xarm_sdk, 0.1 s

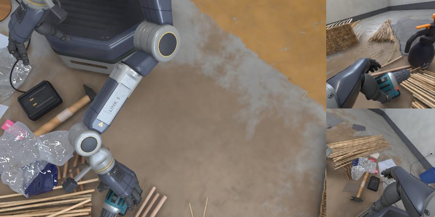R 351 -3 406, 4 11 -99, 63 -77 -6, 96, tips 15 -12 123, 21 106 124, 4 106 125, -13 107 122, -28 104 102. L 679 221 190, 41 -13 -91, -28 -96 1, 86, tips 15 4 124, 21 -97 125, 3 -97 126, -13 -98 122, -28 -96 106. Camera 624 348 1038, -27 -5 -96, -19 98 0
right.set_servo_cartesian([351.3, -3.1, 406.3, -176.7, -5.7, 39.1])
right.set_gripper_position(850)
right.move_thumb(14.9, -12.0, 123.1)
right.move_index(21.1, 105.6, 124.2)
right.move_middle(3.9, 106.3, 125.3)
right.move_ring(-12.6, 106.7, 121.6)
right.move_little(-28.2, 104.4, 102.2)
left.set_servo_cartesian([678.5, 220.6, 190.4, 179.5, -25.1, -16.1])
left.set_gripper_position(761)
left.move_thumb(15.0, 3.8, 124.3)
left.move_index(21.0, -97.4, 125.3)
left.move_middle(3.5, -96.9, 125.5)
left.move_ring(-12.8, -97.8, 121.8)
left.move_little(-27.5, -96.3, 106.4)

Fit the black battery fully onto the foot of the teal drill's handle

right.set_servo_cartesian([351.4, -3.1, 406.4, -176.7, -5.6, 39.1])
left.set_servo_cartesian([655.3, 221.5, 231.4, 179.5, -25.1, -16.1])
left.set_gripper_position(818)
left.move_thumb(15.0, 7.8, 124.3)
left.move_index(21.0, -100.4, 126.3)
left.move_middle(4.5, -101.9, 125.5)
left.move_ring(-12.8, -102.8, 121.8)
left.move_little(-27.5, -101.3, 103.4)
